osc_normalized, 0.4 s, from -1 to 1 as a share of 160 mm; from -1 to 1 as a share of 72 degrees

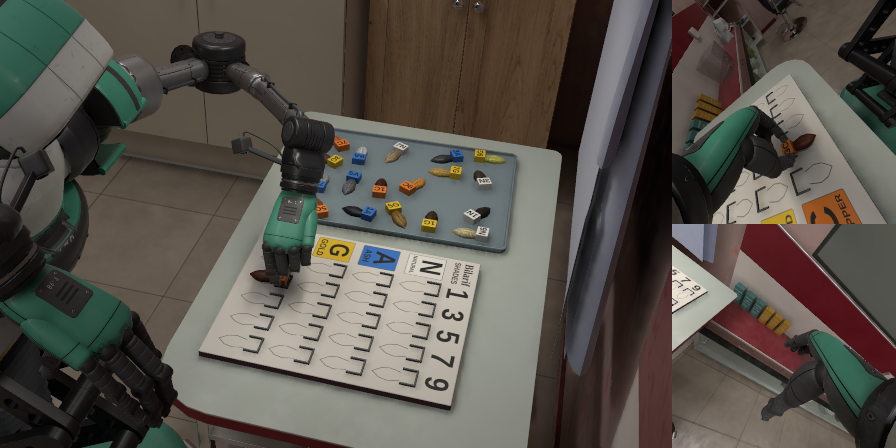R 419 -350 329, 0 0 -100, 100 0 0, 96, tips 15 -12 123, 21 106 124, 4 106 125, -13 107 122, -28 104 102. L 419 160 31, -1 3 -100, -2 100 3, 8, tips 15 -31 124, 15 -64 125, 7 -45 63, -10 -43 56, -22 -42 51. Base. Camera 751 -830 950, -19 76 -62, 97 26 2

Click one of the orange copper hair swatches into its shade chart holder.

[0.000, 0.000, 0.000, 0.000, 0.000, 0.000, -1.00, 0.000, 0.000, 0.000, 0.000, 0.000, 0.000, 0.000, 0.000, 0.000, 0.000, 0.000, 0.000, 0.000, 0.000, 0.000, 0.000, 0.017, -0.070, -0.053, 0.001, 0.001, 1.00, 0.000, 0.000, 0.000, 0.000, 0.000, 0.000, 0.000, 0.000, 0.000, 0.000, 0.000, 0.000, 0.000, 0.000, 0.000, 0.000, 0.000, 0.000]
